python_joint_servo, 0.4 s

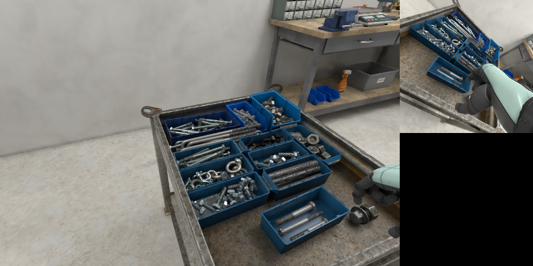R joints -54 32 -29 104 -20 17 50, 526 249 217, 0 -3 -100, 100 0 0, 38, tips 15 10 125, 16 82 126, 6 43 73, -10 40 65, -21 39 59. Camera 404 643 589, 77 -26 -59, -33 -94 -1
arm.servo_j([-0.945, 0.553, -0.502, 1.818, -0.345, 0.304, 0.869])
arm.gripper.move(0.038)
arm.move_thumb(0.015, 0.010, 0.125)
arm.move_index(0.016, 0.082, 0.126)
arm.move_middle(0.006, 0.043, 0.073)
arm.move_ring(-0.010, 0.040, 0.065)
arm.move_little(-0.021, 0.039, 0.059)

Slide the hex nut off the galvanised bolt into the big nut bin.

arm.servo_j([-0.672, 0.600, -0.423, 1.843, -0.363, 0.163, 0.702])
arm.gripper.move(0.047)
arm.move_thumb(0.015, 0.004, 0.125)
arm.move_index(0.016, 0.089, 0.125)
arm.move_middle(0.006, 0.043, 0.074)
arm.move_ring(-0.010, 0.040, 0.066)
